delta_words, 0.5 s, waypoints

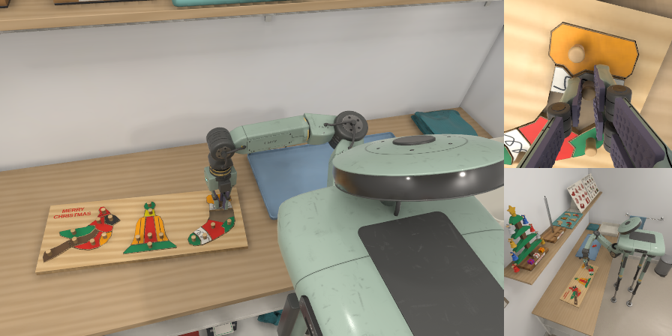R -46 939 760, 0 100 0, 93 1 38, 11. Base. Camera 976, 4 72 70, 100 -6 0

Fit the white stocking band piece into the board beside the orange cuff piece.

R left 1 down 1 tipaway 0 open 15 B500500500
